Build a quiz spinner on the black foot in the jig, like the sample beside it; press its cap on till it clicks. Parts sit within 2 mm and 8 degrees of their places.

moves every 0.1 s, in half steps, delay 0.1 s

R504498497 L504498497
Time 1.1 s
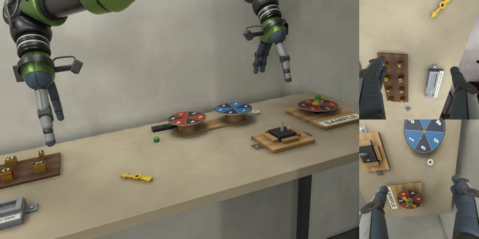C521 R564555475500600500472500596126t500425646i512574647m488574647e609472426 L428555402500600500528500404126t500575645i512426647m488426647e494479373

L513498506500506502500
L532498516502518502500
L554498528503530504500
L572496537503540504500
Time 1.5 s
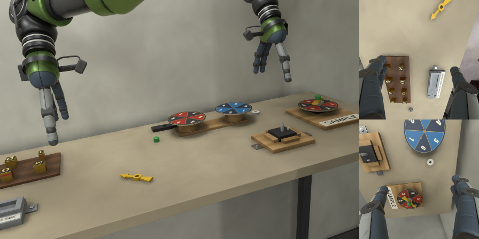C521 R563555474500600500472500596126t500425646i512574647m488574647e608472426 L430555404500600501522501402126t500575645i512426647m488426647e496481373

L586496542500544502500
L592496545500544500500
L597496546498544500500
L599496548498546498500
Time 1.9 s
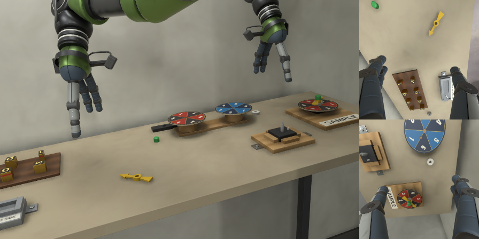C521 R564555475500600500472500596126t500425646i512574647m488574647e608472426 L445555412499600501496501400126t500575645i512426647m488426647e509488371

L601496549498546498500
L602496551500546498500
L602498551500544498500
L600496554500544498500
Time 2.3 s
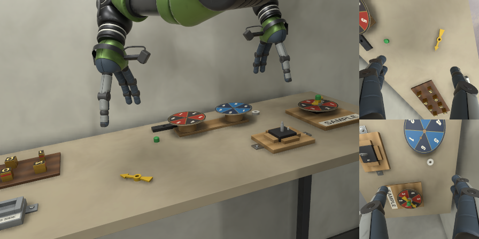C521 R564555474500600500472500596126t500425646i512574647m488574647e608472426 L462554421499600500468500405126t500575645i512426647m488426647e520493369

L599496558500544500500
L597498560500546500500
L598498562500546500500
L598498562502546498500
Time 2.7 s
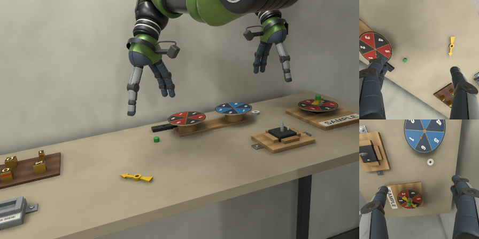C521 R564555474500600500472500596126t500425646i512574647m488574647e608472426 L480554431499600500443499418126t500575645i512426647m488426647e528494368

L598496562502544498500
L598496562502544500500
L586496556500538500500
L570498543500530500500
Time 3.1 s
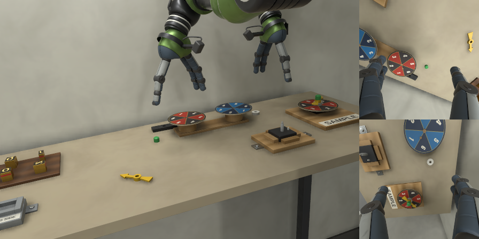C521 R564555475500600500472500596126t500425646i512574647m488574647e608472426 L497554443500600500423500436126t500575645i512426647m488426647e534495370

L549498531500520500500
L532498520502514500500
L521498512
L513498506502506498500
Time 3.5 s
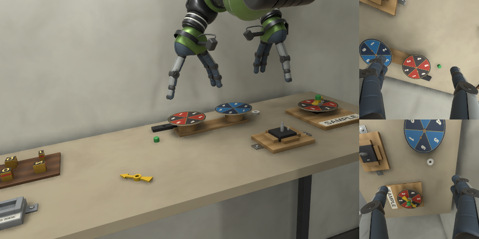C521 R564555475500600500472500596126t500425646i512574647m488574647e608472426 L506554449499600500415500447126t500575645i512426647m488426647e537494373

L507498503
L504498501500502500500
L502498500
hold
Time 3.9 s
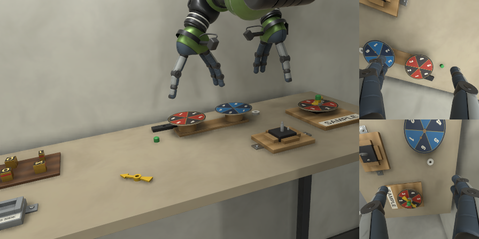C521 R564555474500600500472500596126t500425646i512574647m488574647e608472426 L506554449500600500414500448126t500575645i512426647m488426647e537494373

hold
hold
hold
L503496495
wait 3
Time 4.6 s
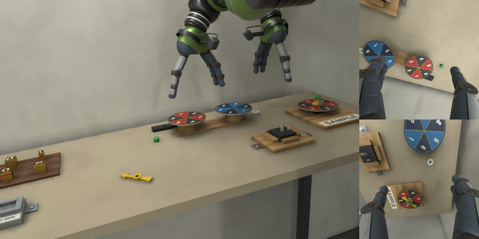C521 R564555474500600500472500596126t500425646i512574647m488574647e608472426 L507553449500600500415500448126t500575645i512426647m488426647e537494373

R502500498 L502500498
R502510498e497508505 L502510498e499510504
R502526498e499524504 L502528498e499528504
R504542497e499540504 L502544498e499542504
R502548498e499546504 L502548500e499548504
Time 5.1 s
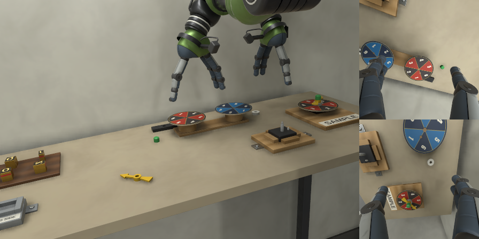C521 R564558474500600500472500596126t500425646i512574647m488574647e608474426 L507557449500600500415500448126t500575645i512426647m488426647e537496373

R502542498e499542504 L502540500e499544504
R502524498e498526502 L502524500e499528504
hold
hold
